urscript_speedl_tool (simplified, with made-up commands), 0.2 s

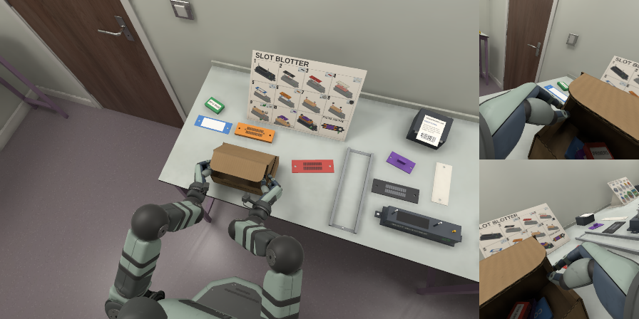R -12 1062 402, -23 36 90, 97 -1 25, 0, tips 14 30 104, 15 44 106, 6 38 52, -8 36 47. L -202 1067 467, 72 37 59, 63 1 -78, 0, tips 12 -35 105, 13 -49 107, 5 -38 53, -8 -36 47. Base. Camera 1184, -10 91 41, 99 11 0

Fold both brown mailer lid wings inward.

right: speedl(in_tool([-0.063, -0.009, 0.008, 0.09, 0.09, -0.03]), a=5)
right: rq_move(255)
right: set_thumb([0.000, 0.000, 0.000])
right: set_index([0.000, 0.000, 0.000])
right: set_middle([0.000, 0.000, 0.000])
right: set_ring([0.000, 0.000, 0.000])
left: speedl(in_tool([-0.062, 0.008, 0.010, -0.07, 0.09, 0.01]), a=5)
left: rq_move(255)
left: set_thumb([0.000, 0.000, 0.000])
left: set_index([0.000, 0.000, 0.000])
left: set_middle([0.000, 0.000, 0.000])
left: set_ring([0.000, 0.000, 0.000])
set_base([0.000, 0.000, 0.00])
